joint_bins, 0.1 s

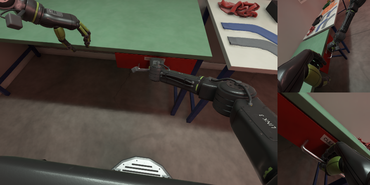R joints 66 7 -95 59 13 -51 88, 659 -3 707, 31 1 -95, 95 0 31, 0, tips 14 38 124, 21 51 123, 4 50 122, -12 55 120, -28 57 108. L joints 64 65 -44 98 104 -74 -29, 487 279 981, 7 -12 -99, -53 84 -14, 34, tips 15 -22 125, 21 -71 126, 4 -71 126, -12 -72 122, -28 -74 109. Torso joints 339. Base. Head 7 56. Camera 93 11 1296, 56 7 -83, 12 -99 0

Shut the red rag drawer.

128 129 128 129 128 127 128 15 128 124 128 128 132 128 128 132 128 128 132 128 128 131 128 128 128 128 128 128 128 128 91 128 128 128 128 128 128 128 128 128 128 128 128 128 128 128 128 128 128 128 128 128
